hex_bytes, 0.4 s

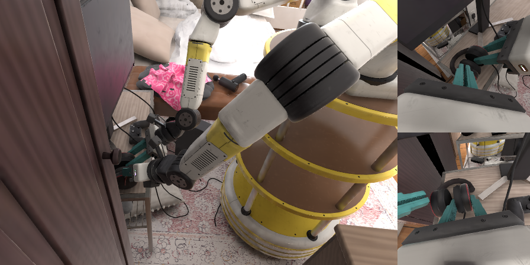R -173 674 562, -74 65 -19, -25 0 97, 40. L -158 629 475, -67 62 40, 72 44 53, 6. Camera 734, 7 68 73, 99 -10 0

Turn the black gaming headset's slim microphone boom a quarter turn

800800800800800800BB37FD7438777F77C3473F42
